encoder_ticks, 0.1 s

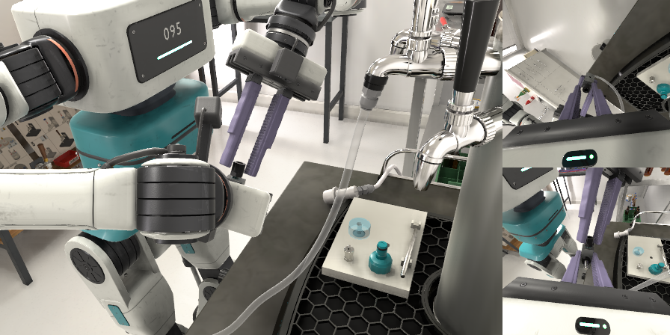R joints 108 68 -111 100 -30 80 -73, 365 -192 1056, -32 74 -59, 95 23 -23, 26. L joints 94 13 -78 98 107 -62 38, 369 -165 1098, -11 -65 -75, 68 50 -54, 27. Torso joints 378. Base. Camera 652 -597 1417, -44 72 -54, 87 48 -7
3272,2818,788,3189,1704,2964,1214,26,3119,2198,1158,3158,3260,1341,2484,27,378,0,0,2048

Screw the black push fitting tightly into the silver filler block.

3271,2818,788,3189,1705,2963,1212,0,3166,2181,1120,3138,3293,1341,2771,27,379,0,0,2048
